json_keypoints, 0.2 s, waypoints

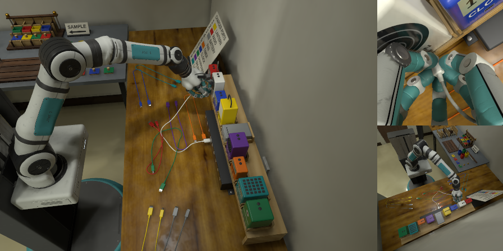R 700 313 106, 58 -3 -82, -82 3 -58, 9, tips 0 -19 144, 12 -4 147, 6 7 145, -6 6 145, -12 -3 146. Base. Camera 514 -504 906, 8 62 -78, 99 -12 1
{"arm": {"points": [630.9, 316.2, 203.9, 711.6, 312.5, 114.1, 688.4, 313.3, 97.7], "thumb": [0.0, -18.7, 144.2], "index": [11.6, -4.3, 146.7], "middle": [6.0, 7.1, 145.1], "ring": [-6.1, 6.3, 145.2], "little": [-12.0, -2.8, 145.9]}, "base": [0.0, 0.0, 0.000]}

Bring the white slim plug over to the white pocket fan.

{"arm": {"points": [631.6, 315.3, 203.5, 708.8, 311.7, 111.2, 692.4, 312.3, 99.6], "thumb": [0.0, -18.8, 144.2], "index": [1.4, -0.2, 140.6], "middle": [0.9, 1.9, 141.0], "ring": [-1.0, 1.3, 141.0], "little": [-2.7, -0.7, 140.8]}, "base": [0.1, 0.0, 0.000]}
